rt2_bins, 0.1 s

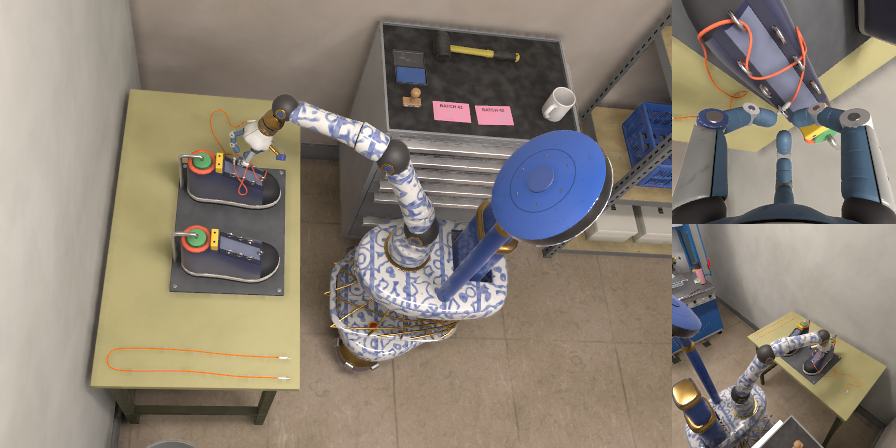R 640 -143 188, 45 14 -88, 79 40 46, 19, tips 0 -18 133, 15 9 133, -15 9 132. Base. Camera 627 930 1962, -14 -44 -89, -99 -2 17

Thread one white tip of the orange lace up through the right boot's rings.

0 128 127 127 144 134 97 221 128 128 128 128 128 128 128 128 128 128 128 128
